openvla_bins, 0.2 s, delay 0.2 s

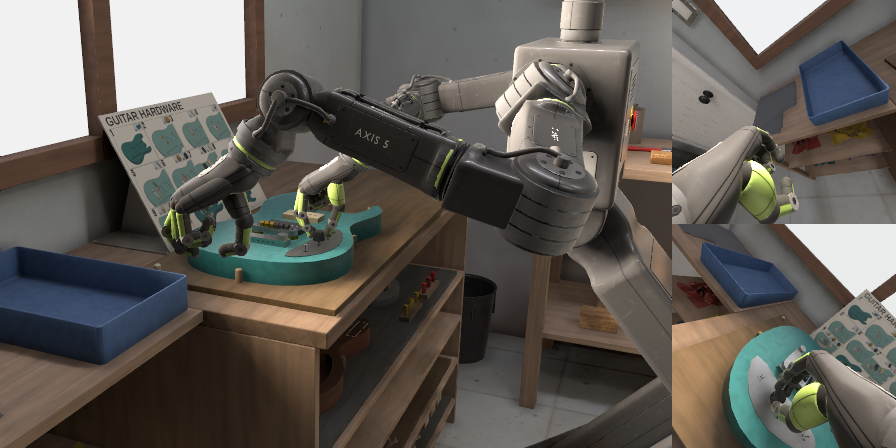R -30 11 1368, -4 95 30, -100 -6 5, 12, tips 15 32 124, 23 60 125, 6 59 125, -10 42 56, -22 41 51. L -154 44 914, -1 96 29, 100 2 -1, 11, tips 17 -28 106, 17 -65 108, 7 -44 74, -10 -40 66, -21 -39 59. Base. Camera 496, 1 -96 -29

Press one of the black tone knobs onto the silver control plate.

127 132 129 128 128 128 1 128 128 128 128 128 128 128 128 128 128 128 128 128 128 128 128 128 128 128 128 128 30 128 128 128 128 128 128 128 128 128 128 128 128 128 128 128 128 128 128
